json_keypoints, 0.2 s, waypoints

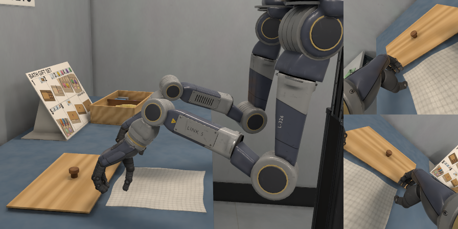R 507 -108 67, 1 4 -100, 100 2 1, 35, tips 15 22 124, 21 72 126, 4 72 125, -12 73 121, -27 74 110. L 507 116 53, 0 -2 -100, -100 -2 0, 35, tips 15 -22 125, 21 -72 125, 4 -72 125, -13 -73 122, -27 -75 109. Base. Camera 286 958 475, 9 -96 -26, -100 -10 2
{"right": {"points": [505.5, -113.4, 186.7, 479.3, -108.5, 66.5, 534.6, -107.6, 67.2], "thumb": [14.6, 21.8, 123.9], "index": [21.3, 71.8, 125.6], "middle": [3.8, 72.4, 125.1], "ring": [-12.4, 72.7, 121.5], "little": [-27.3, 74.2, 109.5]}, "left": {"points": [507.5, 117.7, 173.3, 479.5, 115.3, 53.4, 534.9, 116.4, 53.2], "thumb": [14.6, -21.7, 124.6], "index": [21.1, -72.1, 125.4], "middle": [3.6, -72.2, 125.3], "ring": [-12.7, -73.3, 121.6], "little": [-27.2, -74.5, 109.2]}, "base": [0.0, 0.0, 0.000]}

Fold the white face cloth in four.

{"right": {"points": [507.7, -111.6, 172.0, 481.7, -106.9, 51.8, 536.9, -105.9, 52.5], "thumb": [14.7, 21.5, 123.9], "index": [21.3, 71.9, 125.6], "middle": [3.8, 72.5, 125.1], "little": [-27.2, 74.4, 109.5]}, "left": {"points": [508.6, 116.8, 162.2, 480.6, 114.4, 42.3, 536.0, 115.6, 42.2], "thumb": [14.7, -21.4, 124.6], "index": [21.0, -71.9, 125.3], "middle": [3.6, -72.2, 125.2], "little": [-27.3, -74.7, 109.2]}}
